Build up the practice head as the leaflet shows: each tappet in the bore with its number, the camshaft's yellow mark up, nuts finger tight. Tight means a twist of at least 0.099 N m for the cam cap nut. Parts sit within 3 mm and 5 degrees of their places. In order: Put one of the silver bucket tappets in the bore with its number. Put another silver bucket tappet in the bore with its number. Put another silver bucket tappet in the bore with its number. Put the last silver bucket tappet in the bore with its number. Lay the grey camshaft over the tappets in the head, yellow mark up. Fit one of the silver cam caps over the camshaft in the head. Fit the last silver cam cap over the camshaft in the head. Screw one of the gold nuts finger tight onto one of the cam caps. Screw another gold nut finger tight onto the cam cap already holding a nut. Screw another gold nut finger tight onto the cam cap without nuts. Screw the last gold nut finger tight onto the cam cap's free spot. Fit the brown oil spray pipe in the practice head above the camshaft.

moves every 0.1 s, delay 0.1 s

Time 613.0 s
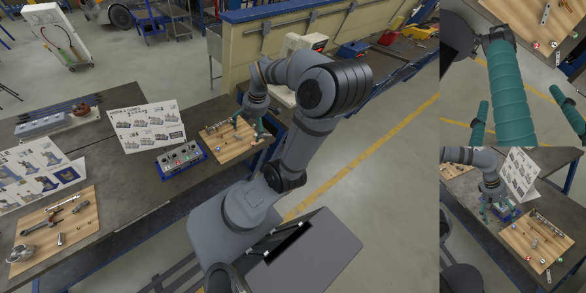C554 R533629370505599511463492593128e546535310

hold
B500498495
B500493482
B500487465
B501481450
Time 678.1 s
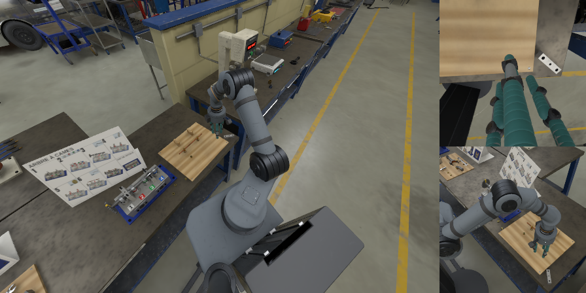C554 R495678409500600500494500600046e513568367

R539512534501493500500
R533518530501493499500
R522522520
R508523508
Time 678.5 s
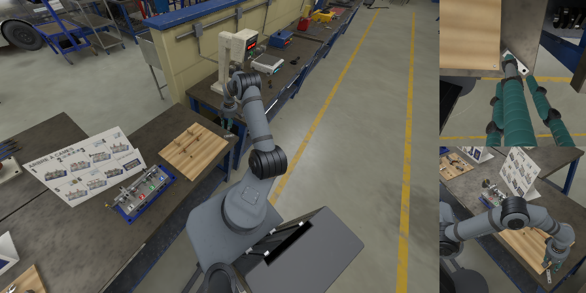C554 R512684424500600500483500599046e522576377

R501517502
R499509500501500500500
R499504500e502505497
R500501500e502503497
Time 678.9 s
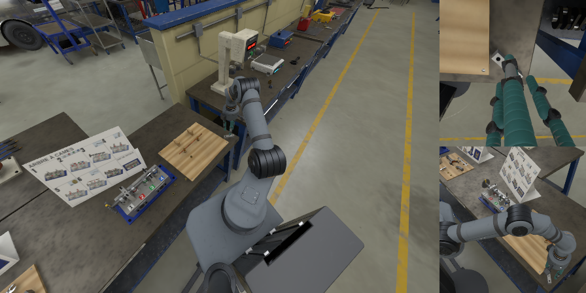C554 R514691426500600501482499598046e523582380

hold
hold
hold
hold
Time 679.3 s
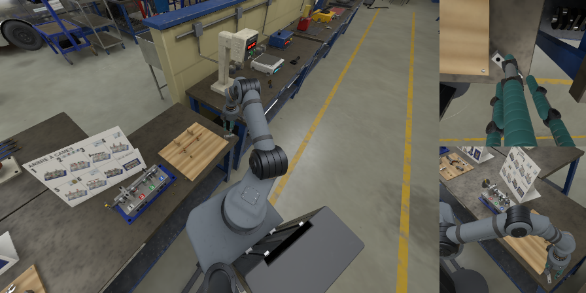C554 R514691426500600501482499598046e524582379

R500509499
R500518499
R500520499
R500516500500500500500
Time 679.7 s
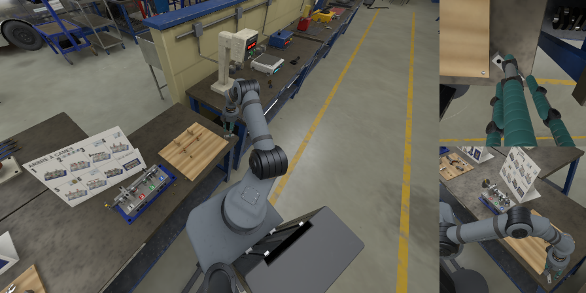C554 R514695426500600501482499598046e523585380

R501514500
R501512500500500500473
R500508499
R500503499
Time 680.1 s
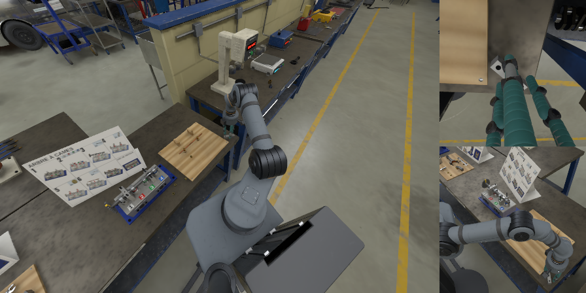C554 R514701426500600500482500598044e523589381

R500500498
hold
R500500500
hold
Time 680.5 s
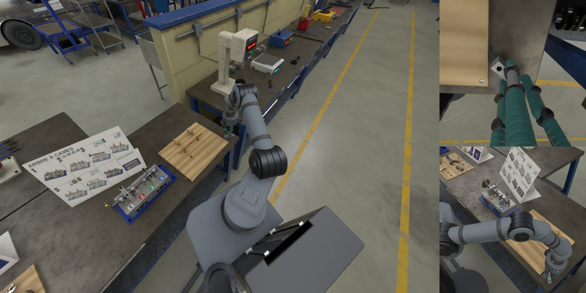C554 R514702425500600501482499598027e523590381

R500498500
R498488498
R493478494500501500500
R481476485500504500500
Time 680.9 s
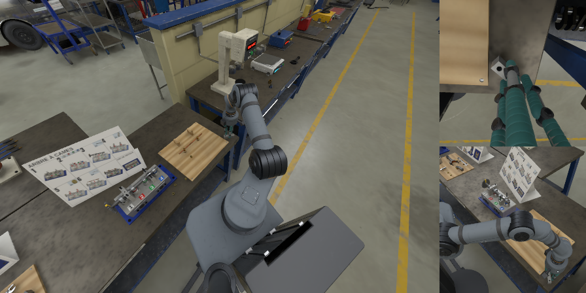C554 R514701425500600500482500598027e523588381

R469481475500507500500
R461484469499509500500
R459485468499509500500
R458486467499509500500
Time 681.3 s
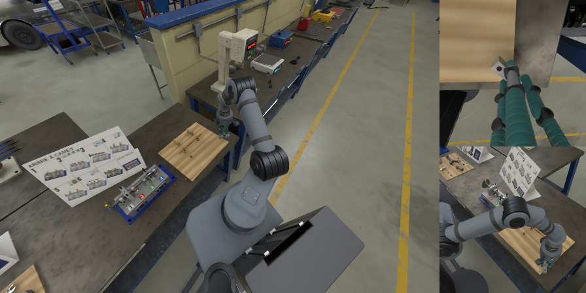C554 R504692417500600502489498599027e516577374

R458486466499509500500
R458486467499509500500
R458486467499509500500
R458486467499509500500
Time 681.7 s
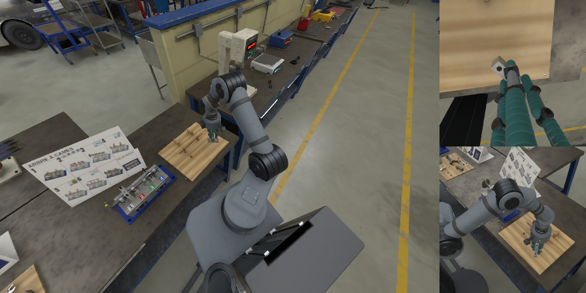C554 R484685401500600502505498600027e505569365

R457486467499509500500
R458486467499509500500
R458486467499509501500
R458486467500509501500
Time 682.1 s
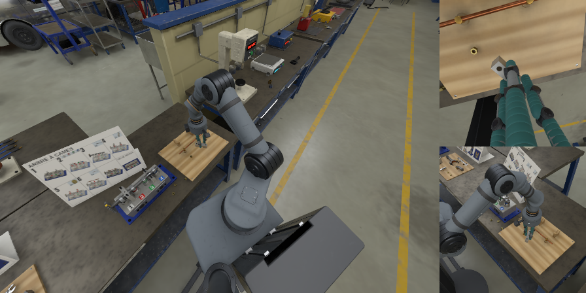C554 R465679387500600501519499598027e494564356

R458486467500509500500e478494479
R458485467499509500500e478496481
R458486467499509500500e479498481
R458487467500509501500e477499481
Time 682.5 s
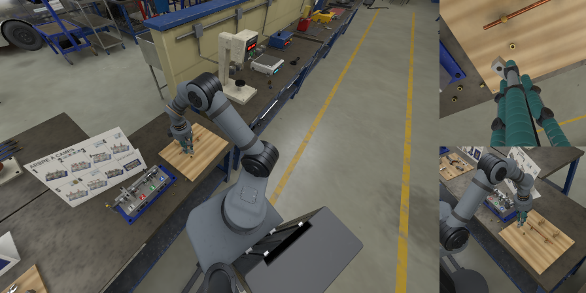C554 R447674373500600501532499595026e483562348

R458486467500508501500
R458486467500508501500
R458485467500509500500
R458486467500509500500
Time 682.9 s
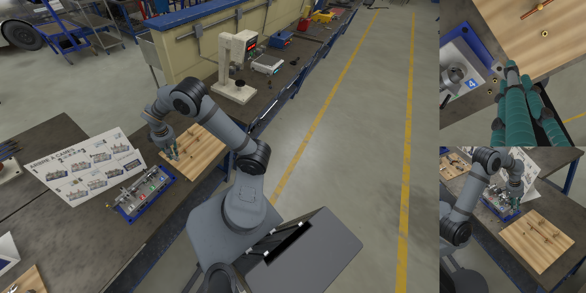C554 R429668359499600501544499590027e473561339

R458487468500509500500
R460487468500509500500
R462488470500508501500
R470493476500506501500
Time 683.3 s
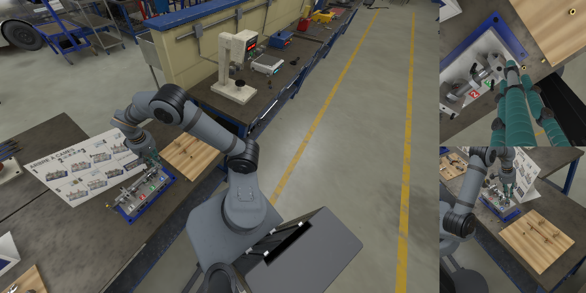C554 R412663346500600501555499584027e461562331

R479498483500504501500
R489503492
R496505498
hold
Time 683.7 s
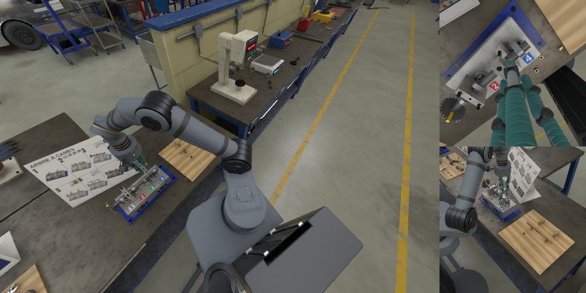C554 R401661337500600501562499579026e454564327

hold
R500500500500501500500
hold
hold
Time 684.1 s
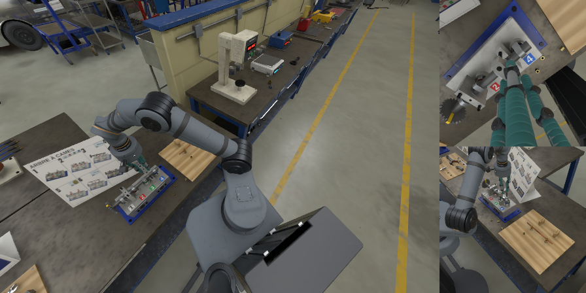C554 R400662337499600501562500578026e454564327

R501504500
R501507500
R500508500
R500507500
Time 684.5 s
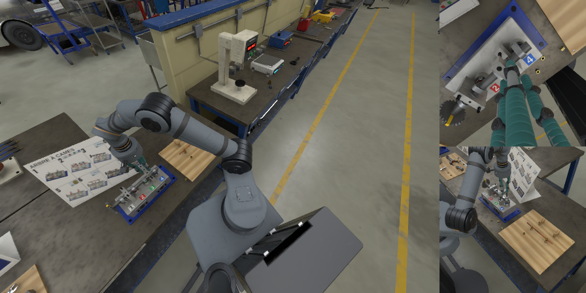C554 R401664337499600501562500578026e453565327

R500506500
R500507500e501508501
R500510500e499509501
R501513500
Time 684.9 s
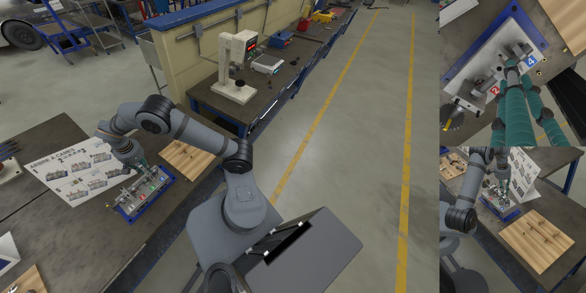C554 R401667337499600501562500578026e453568328

R500515500
R500513500499500500500
R500510500
R500506500
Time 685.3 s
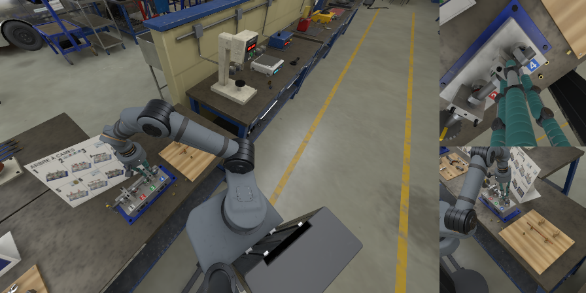C554 R401673337500600500562500578026e452571328

R500503500
hold
hold
R500501500500499500510
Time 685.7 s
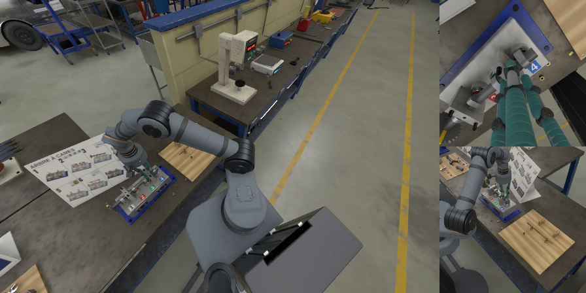C554 R400675337499600500562501578026e451572328

R501501501500498500500
hold
hold
hold
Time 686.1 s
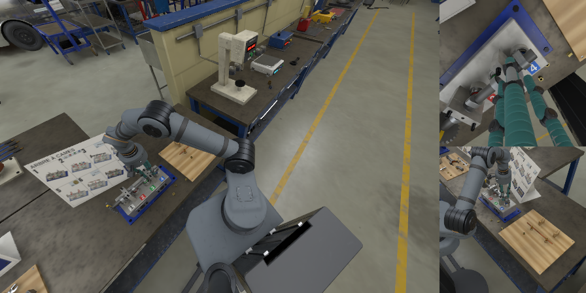C554 R401675337499600500561501579037e452572328

hold
hold
R500488500
R501475500500500500491
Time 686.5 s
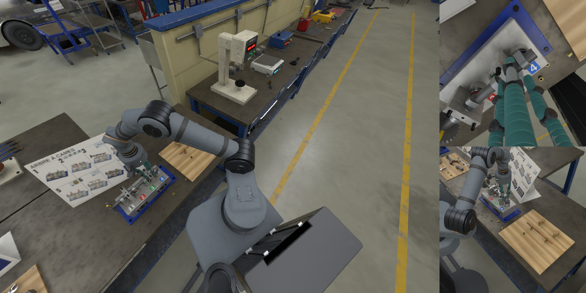C554 R401675337499600500561501579037e452572328

R506467498500499500500
R513469497500494500500
R517484497501477499500
R520501497501459499500
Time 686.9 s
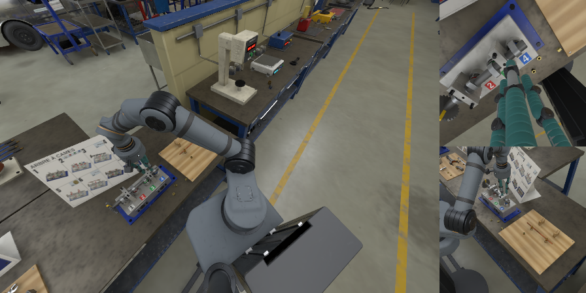C554 R403663336498600500558501581028e457564328

R525516496500450499500
R530524495499448499500
R533528494499448499500e515503499
R532527495500449500500
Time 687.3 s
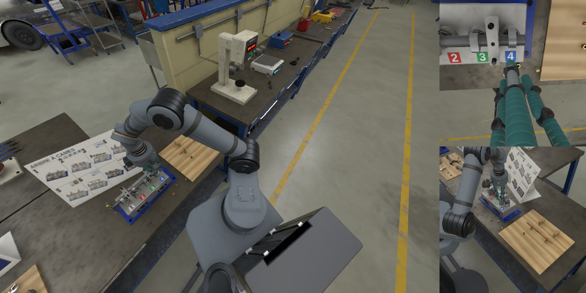C554 R416669334499600500484500599028e463561327

R529526495500449500500
R523525496499452499500
R519532497500467499500
R515537498500484500500
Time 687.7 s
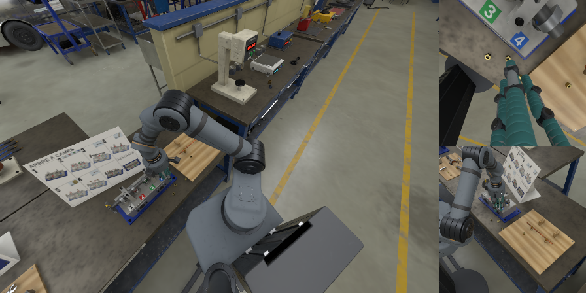C554 R427680332500600500422500563028e466562326

R509534498
R504526499
R500516500500500500500
R500509500
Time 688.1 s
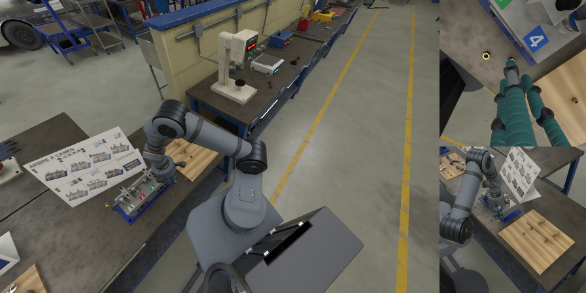C554 R431693331500600500418500557028e463570326

R500504500
hold
hold
R499509500
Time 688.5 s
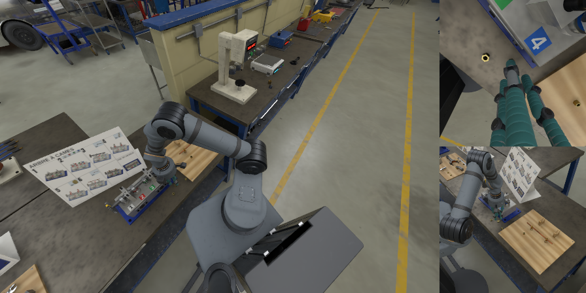C554 R430695331500600500417500556028e462572327

R498518499500499500500e495515499
R498520499
R499517500500499501500
R500515500
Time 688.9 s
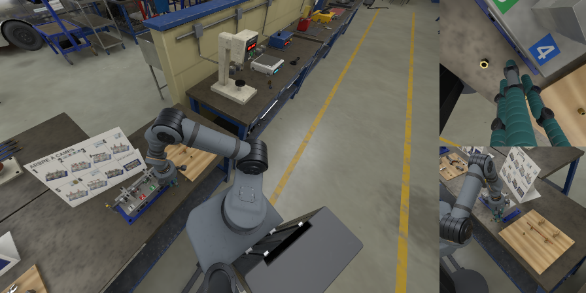C554 R430703331500600500417500556028e460577327

R500512500500500501472
R500507500500501500500
R500503500500502500500
hold
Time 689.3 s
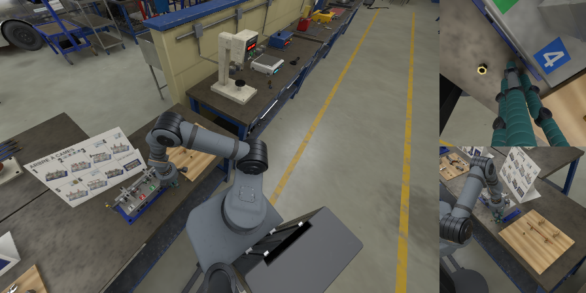C554 R430707331499600500417499556019e458581327

hold
hold
hold
hold
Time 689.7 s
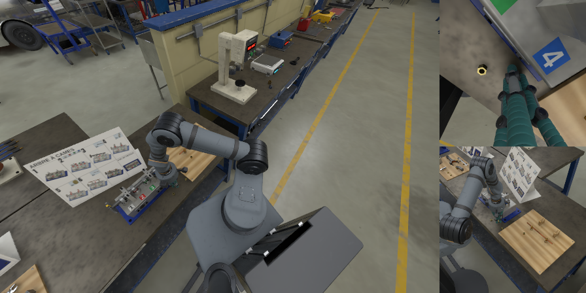C554 R430707331499600500418499557012e458582327

R500489500
R499476499
R496465497
R490459494500498499500
